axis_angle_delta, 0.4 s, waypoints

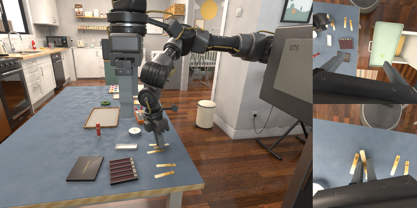R 532 -111 26, -21 0 -98, -47 88 10, 11. L 615 152 308, 0 0 -100, 0 100 0, 110. Camera 577 482 424, -4 -93 -36, -100 3 2

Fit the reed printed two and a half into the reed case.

right position: 0.0 0.0 1.8; rotation: -0.07 0.91 -0.42 0.1; gripper: 0.9
